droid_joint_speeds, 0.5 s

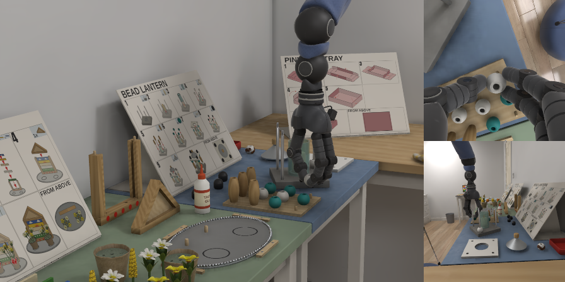R joints -34 128 7 133 -46 3 22, 511 -450 64, 0 0 -100, -58 81 0, 19, tips 0 -22 176, 15 20 178, -15 21 178. Torso joints 643. Base. Camera 729 1198 538, 1 -97 -23, -100 -1 -2

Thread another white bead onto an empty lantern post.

[0.48, 0.01, -0.18, -0.20, -0.17, 0.45, -0.26, 0.97, 0.000, 0.006, -0.002, 0.000, -0.006, -0.003, 0.000, -0.005, -0.001, 0.001, 0.000, 0.000, 0.000]
